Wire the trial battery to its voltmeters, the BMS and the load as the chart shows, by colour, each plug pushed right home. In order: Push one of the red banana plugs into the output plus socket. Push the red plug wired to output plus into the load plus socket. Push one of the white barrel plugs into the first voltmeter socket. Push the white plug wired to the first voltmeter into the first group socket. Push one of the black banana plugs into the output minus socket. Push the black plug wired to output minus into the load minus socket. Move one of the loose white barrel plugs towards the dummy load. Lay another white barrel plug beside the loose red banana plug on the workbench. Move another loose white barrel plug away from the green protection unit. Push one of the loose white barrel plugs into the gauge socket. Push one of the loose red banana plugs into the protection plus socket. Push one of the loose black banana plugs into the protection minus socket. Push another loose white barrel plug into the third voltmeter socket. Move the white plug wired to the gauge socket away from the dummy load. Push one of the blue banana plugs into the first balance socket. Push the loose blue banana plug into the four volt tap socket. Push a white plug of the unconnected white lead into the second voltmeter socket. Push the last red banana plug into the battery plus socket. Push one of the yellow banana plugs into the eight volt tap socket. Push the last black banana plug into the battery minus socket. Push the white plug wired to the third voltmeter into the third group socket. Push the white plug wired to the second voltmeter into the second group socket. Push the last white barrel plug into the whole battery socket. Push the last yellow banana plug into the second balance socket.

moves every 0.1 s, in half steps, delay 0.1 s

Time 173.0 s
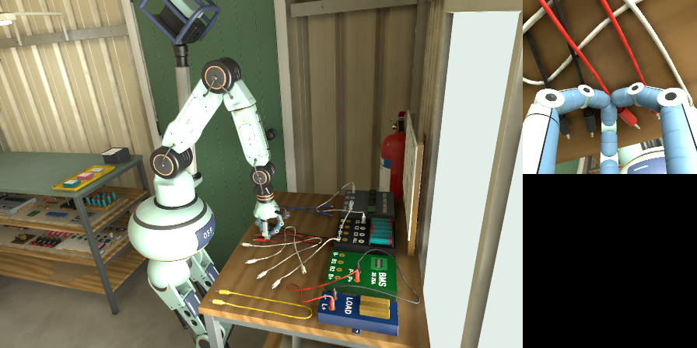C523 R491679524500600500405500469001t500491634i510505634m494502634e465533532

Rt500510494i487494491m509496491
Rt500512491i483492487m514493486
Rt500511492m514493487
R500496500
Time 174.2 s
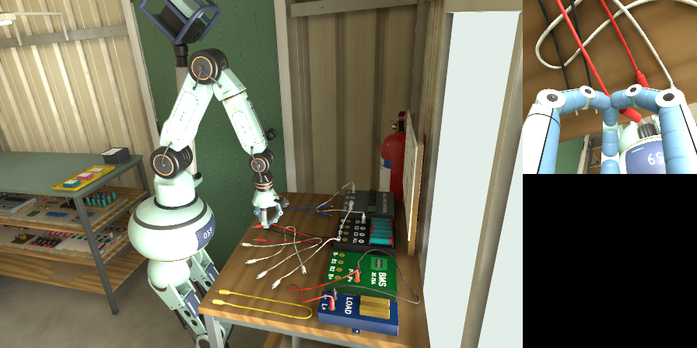C523 R491664524501600500405501469000t500494632i507504632m495503633e451523536

R500462500t500507496i491495493m509494492
R500478500
Rm510494492
Rt500507495i490494492
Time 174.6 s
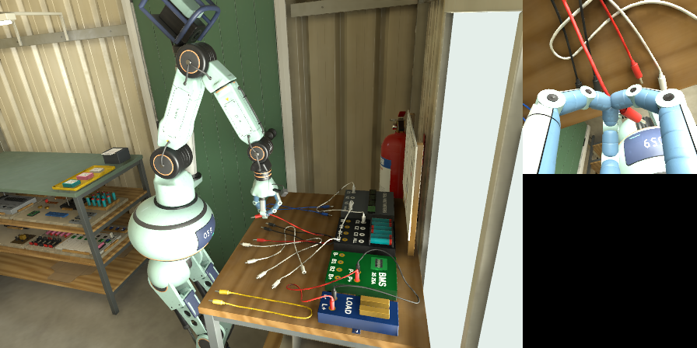C523 R491657524500600500405500469000t500494632i507504632m495503633e446520537

Rm510493491
hold
Rt500508495i489494492m511493491
R500496500498492501500i489494491
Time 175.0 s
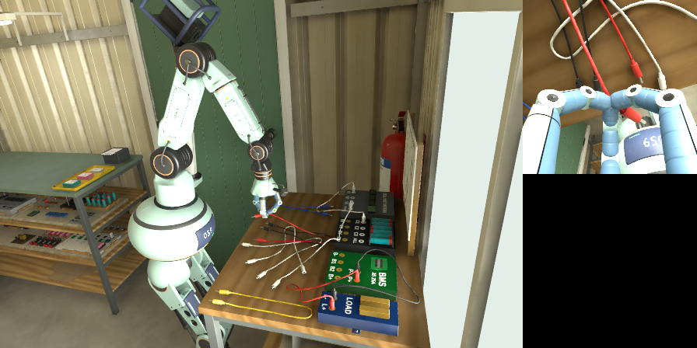C523 R491657524500600500405500469000t500494632i507504632m495504633e446520537

R501492498498480501500m511493490
R505488494494462500500t500508494
R505484490492446500500m512492490
R508482485490438503500t500509494i488493490m512492489
